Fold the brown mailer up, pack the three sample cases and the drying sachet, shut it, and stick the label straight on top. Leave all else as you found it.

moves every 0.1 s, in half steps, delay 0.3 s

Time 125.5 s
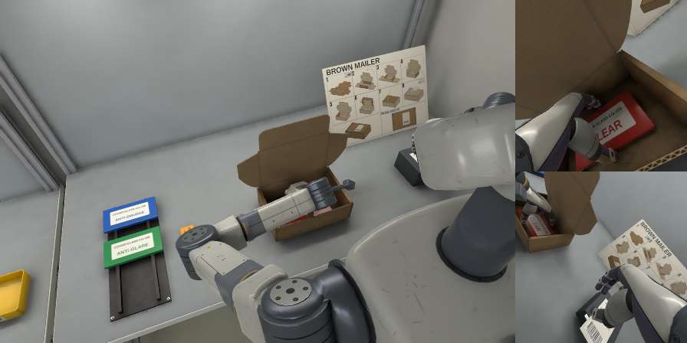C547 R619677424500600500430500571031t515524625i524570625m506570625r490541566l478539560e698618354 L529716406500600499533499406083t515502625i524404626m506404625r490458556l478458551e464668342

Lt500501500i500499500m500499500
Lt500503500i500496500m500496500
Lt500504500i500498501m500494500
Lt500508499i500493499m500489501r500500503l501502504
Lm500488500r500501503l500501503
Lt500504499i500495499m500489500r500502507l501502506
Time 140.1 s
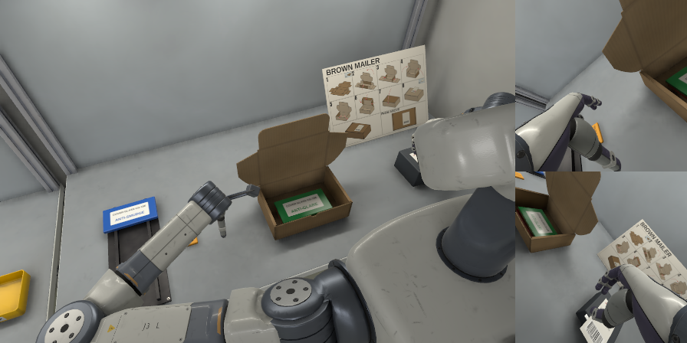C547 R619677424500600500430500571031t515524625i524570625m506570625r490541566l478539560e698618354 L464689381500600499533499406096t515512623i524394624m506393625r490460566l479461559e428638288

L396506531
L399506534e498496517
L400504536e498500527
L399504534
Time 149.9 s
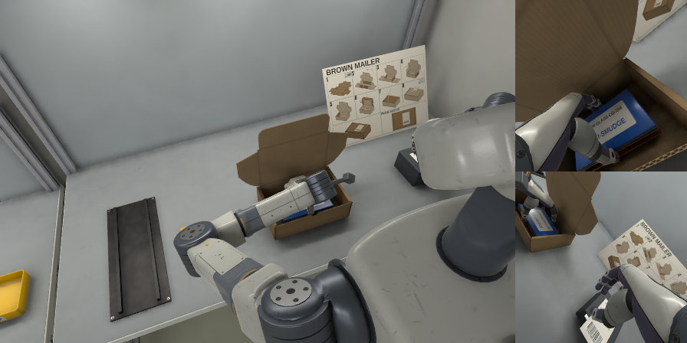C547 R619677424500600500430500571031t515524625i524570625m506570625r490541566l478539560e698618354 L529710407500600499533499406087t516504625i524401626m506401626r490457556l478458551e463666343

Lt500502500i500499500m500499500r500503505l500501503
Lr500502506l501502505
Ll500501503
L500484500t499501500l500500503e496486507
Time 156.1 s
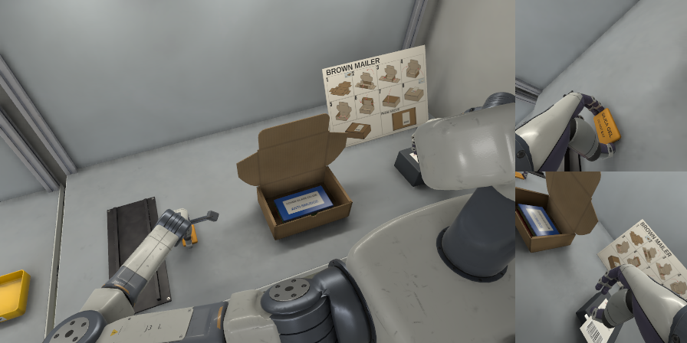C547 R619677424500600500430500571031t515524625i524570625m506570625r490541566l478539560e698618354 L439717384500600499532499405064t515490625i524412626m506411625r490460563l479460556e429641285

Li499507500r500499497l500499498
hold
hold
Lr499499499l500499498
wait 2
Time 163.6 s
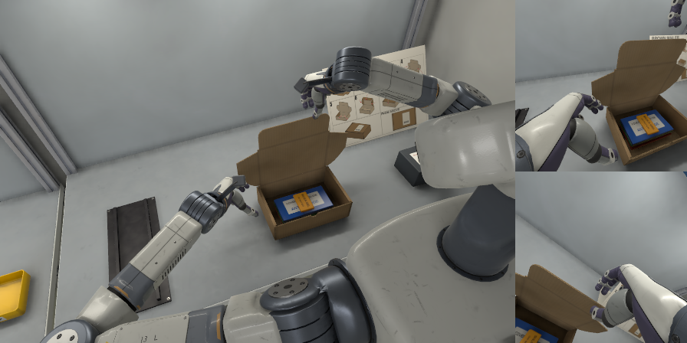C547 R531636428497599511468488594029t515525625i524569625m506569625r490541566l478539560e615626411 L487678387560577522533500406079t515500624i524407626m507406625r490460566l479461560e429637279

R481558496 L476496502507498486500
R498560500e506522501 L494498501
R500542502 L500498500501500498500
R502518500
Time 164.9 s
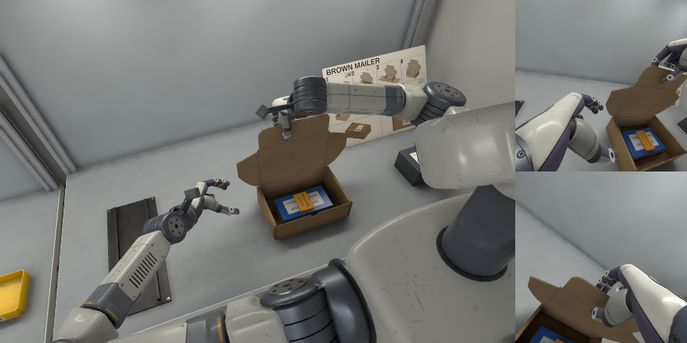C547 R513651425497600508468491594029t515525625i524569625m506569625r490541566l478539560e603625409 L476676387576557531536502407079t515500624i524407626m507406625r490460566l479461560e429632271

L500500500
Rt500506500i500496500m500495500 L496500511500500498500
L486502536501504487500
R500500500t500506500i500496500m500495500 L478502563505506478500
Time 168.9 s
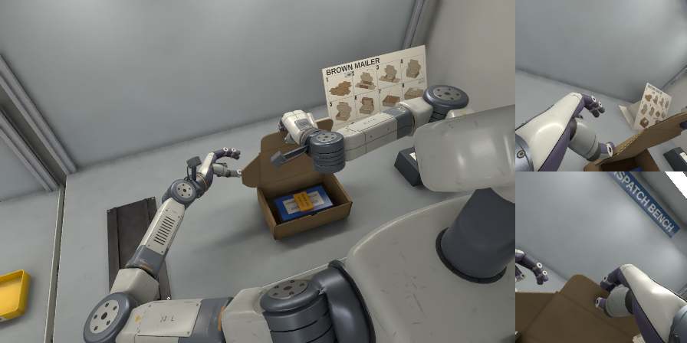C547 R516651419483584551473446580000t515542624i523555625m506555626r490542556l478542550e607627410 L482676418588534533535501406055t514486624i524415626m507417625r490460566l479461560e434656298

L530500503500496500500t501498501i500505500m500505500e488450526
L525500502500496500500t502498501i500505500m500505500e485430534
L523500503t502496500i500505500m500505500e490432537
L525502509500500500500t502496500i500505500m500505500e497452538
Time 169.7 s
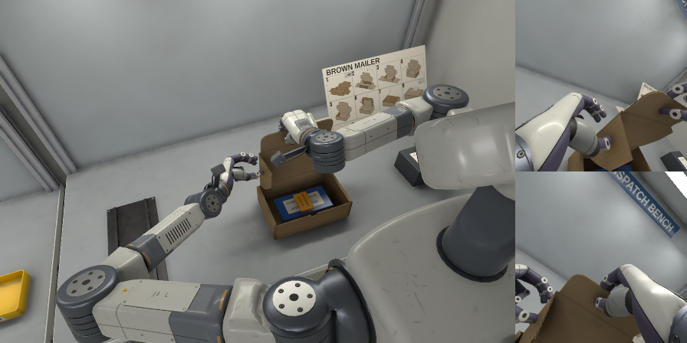C547 R516651419483584551473446580000t515542624i523555625m506555626r490543556l478542550e607627410 L495675415586534539541503409032t513476624i524428626m506429625r490460566l479461560e430636304

R501514496515500505500 L513502513500502500500i500506500m500505500e502492518
R501514496515500505500 L511500514i500506500m500505500
R501514496514500505500 L511502514498502500500i500506500m500505500
R501516496513500503500t503520492 L509502512i500506500m500505500
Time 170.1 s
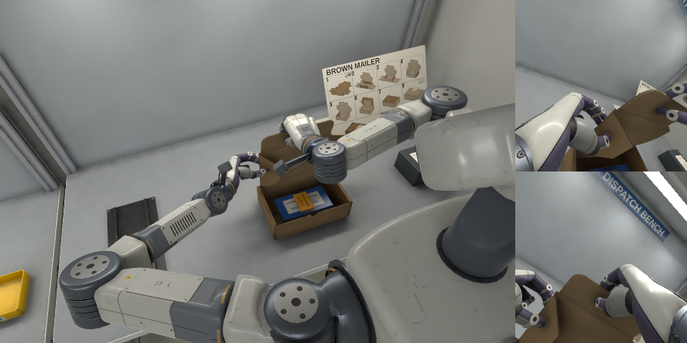C547 R516651418480578559475438574000t515542624i523555625m506555626r490543556l478542550e606628410 L499676416586534538540502408022t514473624i524435626m506436625r490460566l479461560e430634308

R501518498513500503500 L505502513i500506500m500505500
R501518498514500505500 L503500514500502500500i500506500m500505500
R501520498515500505500 L503502512i500506500m500506500
R500520500515500503500 L503502512t502496500i500502499m500501499
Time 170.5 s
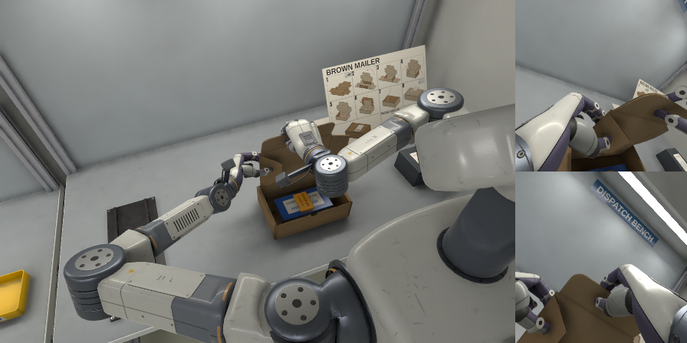C547 R516652416477570567477429566000t515543624i523556625m506555626r490543556l478542550e605629409 L501676417587534537538501408020t514477624i524442626m506442625r490460566l479461560e431633311

R500520500513500503500t503518493i498486495m498483491 L503502512t502491499i499503498m500502498r500500499l500499499
R500522500513500503500 L503502512t502490498r500500497l500500498
R500522500513500503500e495528495 L500502510500502500500t502489498i499504499m499504499l500500497
R498522499513500503500m495482490e497534495 Lt501491499i499505499m499504499r500500497l500500497
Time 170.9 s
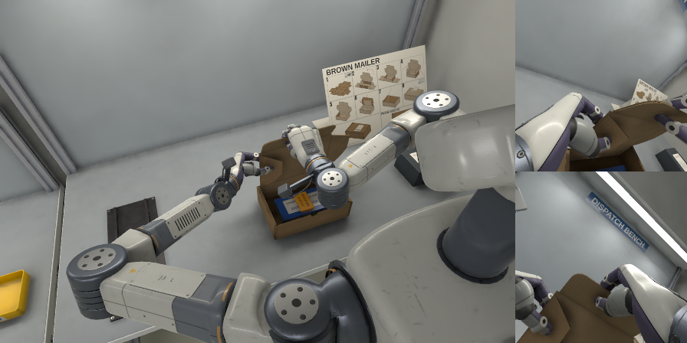C547 R517653415474561575480421558000t515543624i523556625m506555626r490543556l478542550e604631409 L502676419587534536538501407014t514477624i524449626m506448625r490460566l479461560e431634312

R498518500509500502500 Lt501492498i499506498m500504498r500500497
Lt501490498i498507498m500506498l501499498
Lt501489497i498507498r500500497l501499498
Rm499483490 Lt501487497i498508497m499506498l501499498
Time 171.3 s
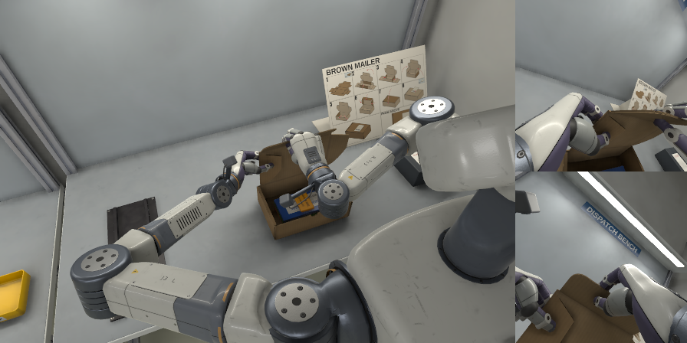C547 R518654414472551581484414549000t516543624i524556626m509555626r490543556l478542550e603635408 L502676420587534535537502407004t515469623i523451625m506449624r490460563l479461557e432636312

Lt502485496i498509496m499507497r500499497l500500498
Lt502484496m499507497l500500498
Rt505518493m503485492
Lr499499498l500499498
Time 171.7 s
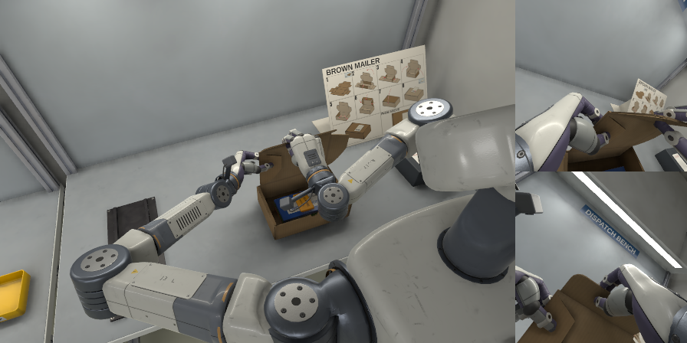C547 R517654414471550582484413547000t515543624i523556626m505555626r490543556l478542550e603636408 L502675420587534535537502407003t514470624i523452625m506451624r490460560l479460554e431636312

hold
Rt502518492m496482489 L499504504t502483495m500508496
Lt502481494i497509496m500509495r500498499l500499500
L499504504t502479493i497510496m499509495
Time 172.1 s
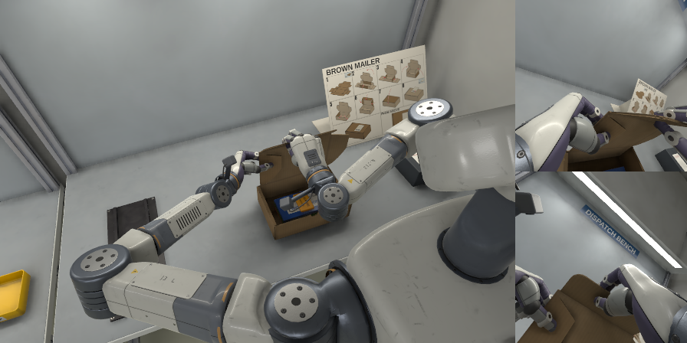C547 R517654414471550582484413547000t515543624i523556626m507555626r490543556l478542550e603636408 L502675420587534535537502407002t514469624i523453625m506451625r490459558l479460552e431636312

Rt503518493m498483491
hold
R499512502t502511496i499492497m499490495 Lt502477492m500510494
R500516498500500498500t500502500i500499500m497497499e499518496 L499508504
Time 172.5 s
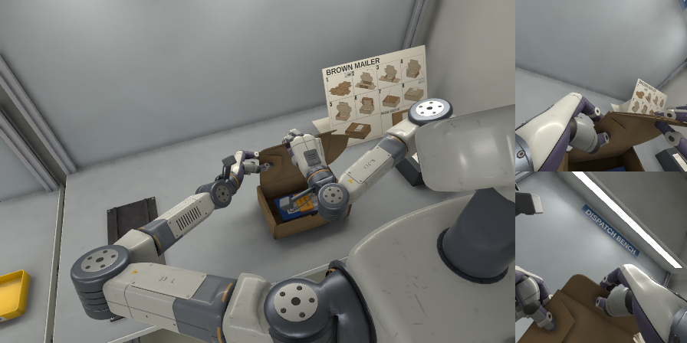C547 R517654414471550582484413547000t515543624i523555626m506555626r490543556l478542550e603636408 L502676420587534535537502407002t515470624i524453625m508452624r490457556l478458551e432637312

R500518492502500500500t499498500i500502500m497501500e501528496
R504520489502500500500t499496500i499503500m499503500e498532492
R503522487502500500500t500490500i500506499m499505499r500499501l500499501e500536492 L499508504
R505526485t500480500i500516498m499516497r500497503l501497503e502542489
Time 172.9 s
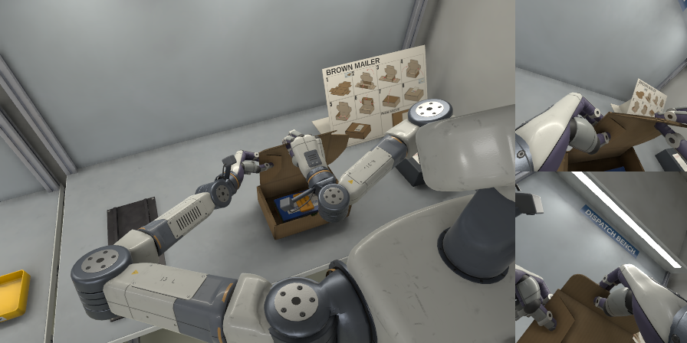C547 R518655413471549582484413547000t515543624i524557626m507556627r490543556l478542550e603637408 L502676420587534535537502407002t514470624i525454624m503453624r490457556l478458551e432637312

R505532485502500500500i499515497m499514496r500498506l500499504e505550486
R503540487t500488500i498510497m500510496r500499504l500499503e507556484
R504546491502500500500t500495500m500502497r500500503l501499506e510558481
R501554498504500501500i499497499m501496497r500500502l501499504e513562478
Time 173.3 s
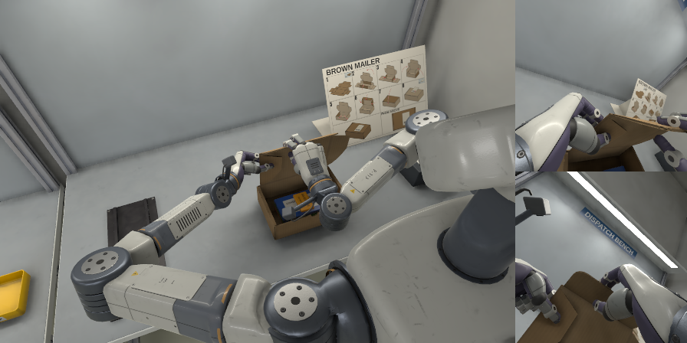C547 R519658410471547583485412545021t515534624i524570627m506569627r490541557l478541552e603644407 L502676420588534535536502407002t514472624i524455624m503453624r490457556l478458551e432638312

R499558506506502501500i500493500m501492498r500500502l501500504e515560476
R497558513506502501500i500491500m501490499r500500502e517556475
R495544515504500499500i500490500m500489500r500500502e516542480
R496528511i500491500m500488500r500500502
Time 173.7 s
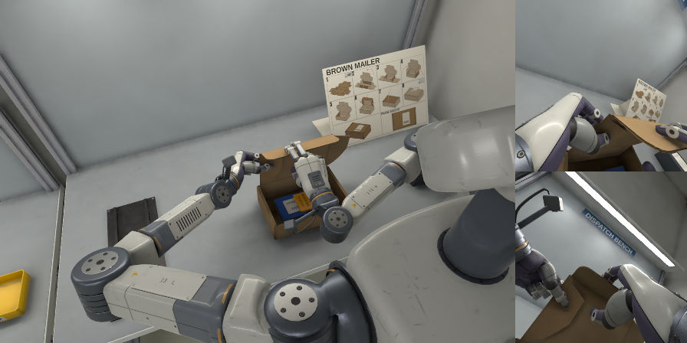C547 R519666407470544585486410542047t515522624i523584624m506584624r490540562l479539558e605656403 L502676420587534535536502407002t514471624i524455624m503453624r490457556l478458551e432638312

Ri500492501m500487500r500500502 Lt501476492i495509496m501510494
Ri500494501m500489500
Ri500496501m500490500
Ri500499500 Li499509496m498507496
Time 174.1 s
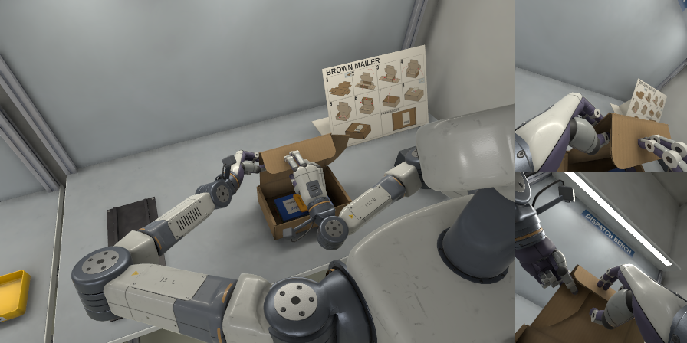C547 R519673409470540587487408538041t515521624i523576624m506578624r490540565l479539559e608664399 L502676420587534535537502407002t514471624i525455624m503453624r490457556l478458551e432638312

Ri501501500
Ri501502500m499495499
Lt500481494i498507497m500507496
R502490500491502496500m499497499e507510496 L501506496502500501500t500493498i499503499m501503498
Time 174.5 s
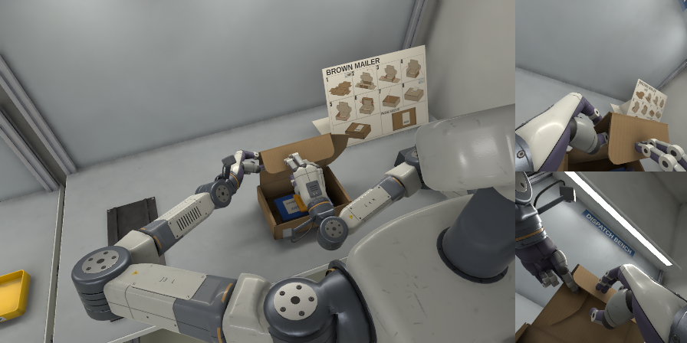C547 R519673409470540586487408538034t515521624i523570625m507571625r490540566l479539559e608664399 L502676420587534535537502407002t515470624i521454624m507453624r490457556l478458551e432638312

R503472495480502492500e510516491 L504504491507498503500t500501500i499499500m500499500
R505458495475500491500m500499499e508516490 L504504491505500503500t500503500i500497501m500497500
R505454495475500491500m500502500e504516491 L503504493502502501500t499505500i500495501m500496500
R506452499475500491500m500503501e498516490 L501504494500504500500t499514500i500478500m500480500r500500503l500500502
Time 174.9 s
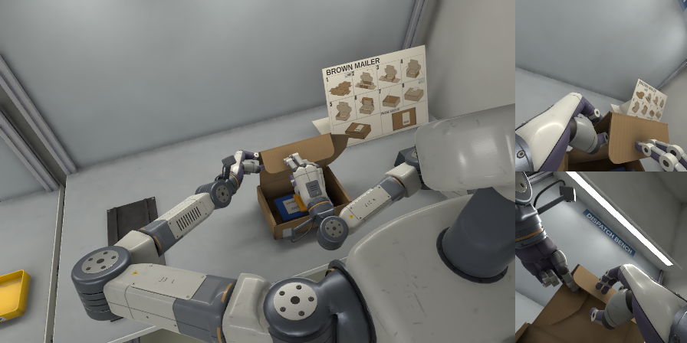C547 R519673408471542586486409540034t515521624i524572625m506569625r490540566l479539559e609665399 L502676420587534535537503407003t515470624i523453624m506452624r490457556l478458551e432638312

R510452506475500491500m500503501e496512491 L499502494500506500500t500526499i500463498m500469500r500501504l501502505e508558473
R518452514473500490500m500503501 Lt500527498i499465496m500474500r500504505l500501503e513574470
R530456522471500492500 L495500495502504501500t501521497i500481498m500485500r500502505l501502505
R556470530469498501500 L491500496501504504500i501497501r500500504
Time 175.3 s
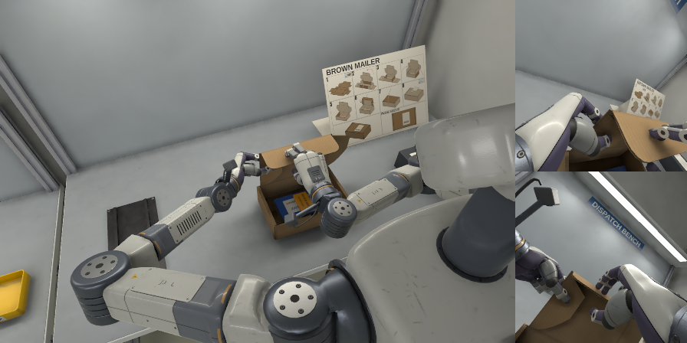C547 R520663407474560576481420556034t515521624i524572625m506570624r490540566l479539559e609669397 L502676418587534535536505407017t515477624i523446627m506445625r490457557l478458552e431640310

R582486536468496512500 L493498496499506506500t502497501i501503502r500499503
R598494539467494516500 L495496497499506513500t501491502i501503501r500500502l500500502
R604498541467494518500e636502482 L495496495496506517500t501490502r500500502
R600500542468496520500e640492473 L492494494495504522500t501492501r500500502
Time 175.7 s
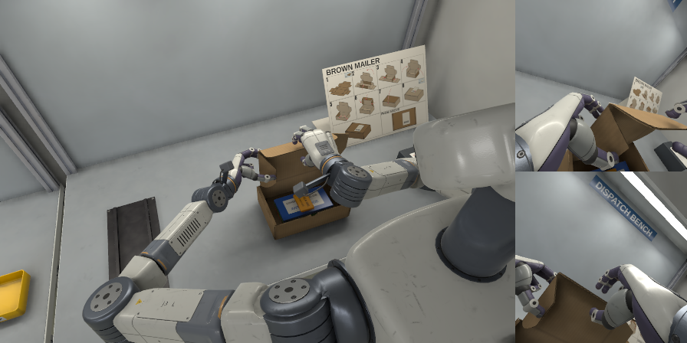C547 R527655411476576561477435572036t515521624i524572625m506572625r490540566l479539559e614668398 L501677417588535532532506406074t515505622i523415624m506418625r490459563l479460557e434653304

R594500541468496520500e637484461 L490496494495504524500t499496500r500500501
R580506534469494518500e621480457 L486496491496502526500
R566514528467494518500 L485494489496498526500
R551520525467496518500 L479486489494494526500t499498500
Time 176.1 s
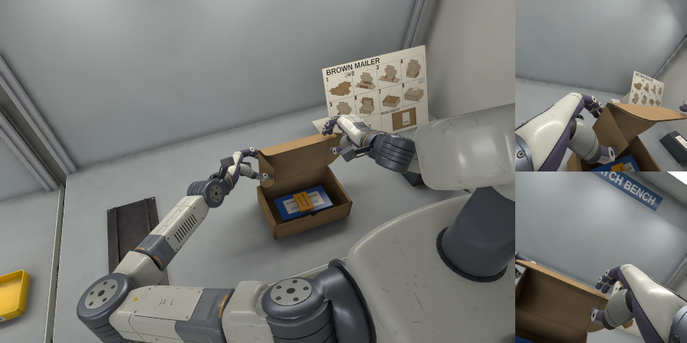C547 R549655418463584539482452586036t515521624i524572625m506572625r490540566l479539559e642669393 L499676416584546528527507404063t516496624i524417625m506418625r490459566l478461559e432648304

R543522527468496520500 L470476487490492527500t500496500
R541522525468494520500 L468464487486494528500t500495500
R541522527467494518500 L471452490484494528500
R535526535467494518500 L487440497482494529500
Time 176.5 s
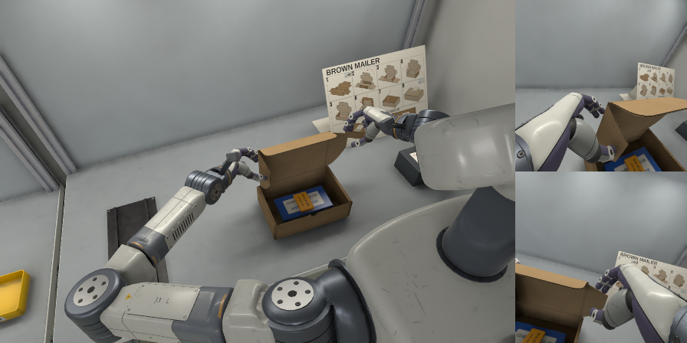C547 R562657423451585520483468593036t515521624i524572625m506572625r490540566l479539559e664664384 L496675414575561526527509404061t515494624i524417625m506418625r490459566l478461559e431642303

R525530543469496518500 L501432504482496529500
R494536551480498513500 L510428508480496529500e508452560
R461542552 L514428507480496529500
R446548531498500500500 L525440511480498529500
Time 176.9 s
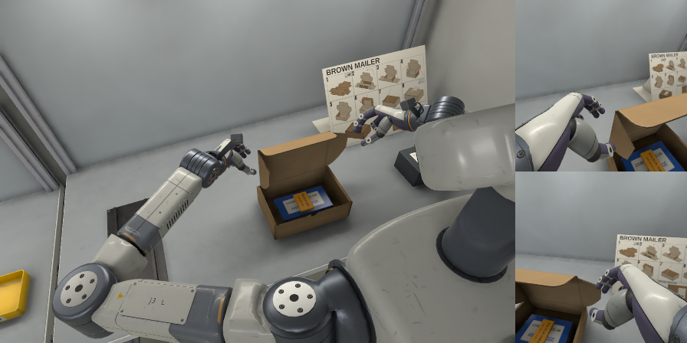C547 R571662429438578495482492598036t515521624i524572625m506572625r490540566l479539559e676661376 L489665412557579522531504405056t515489624i524417625m506418625r490459566l478461559e429635304

R450548506 L541456517480500527500
R470532495 L564476526480502527500
L584494532480504527500
L595504535482504527500e575464610
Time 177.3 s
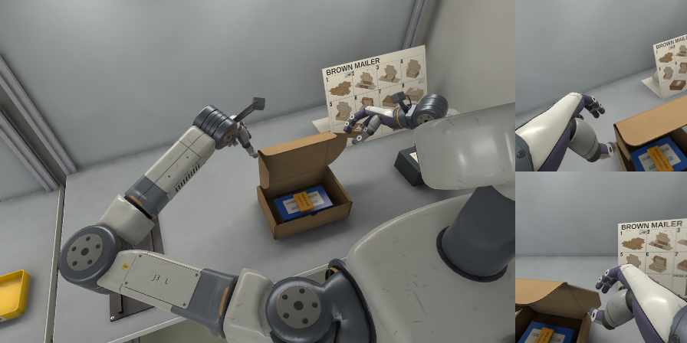C547 R566671439433573487481500598036t515521624i524572625m506572625r490540566l479539559e668666379 L492651413537592511533498406056t515489624i524417625m506418625r490459566l478461559e432625319

L597508537481504525500e586462603
L584510532485502522500e586468586
L570510525488502519500e578480568
L541504515492502510500e546488536
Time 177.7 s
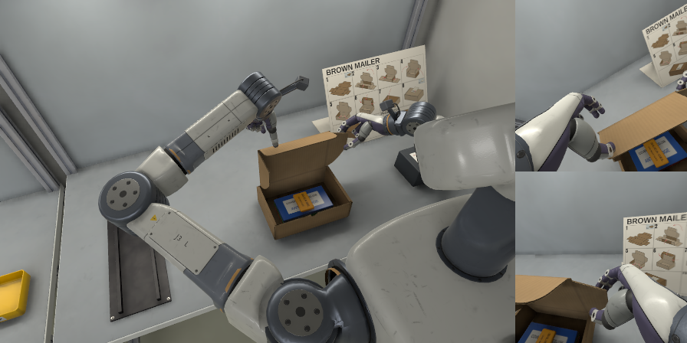C547 R562675438433573487481500598036t515521624i524572625m506572625r490540566l479539559e665669379 L508649419518598496532491406056t515489624i524417625m506418625r490459566l478461559e446617342

L514500505
L500500498500500500500
R498500499 L498502499
hold
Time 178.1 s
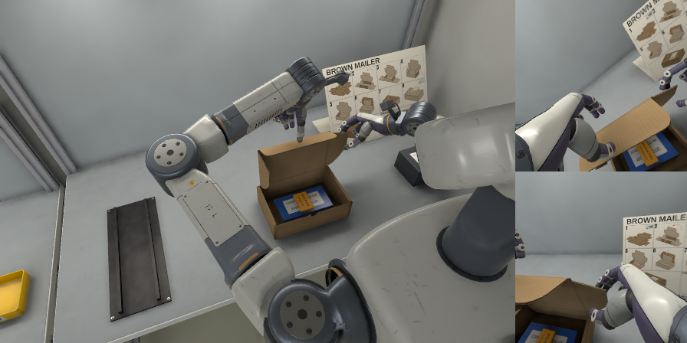C547 R562675438433573487481500598036t515521624i524572625m506572625r490540566l479539559e665669379 L522650424504599487532486406056t515489624i524417625m506418625r490459566l478461559e462612356

hold
L500500500
R500502500 L500498498
hold
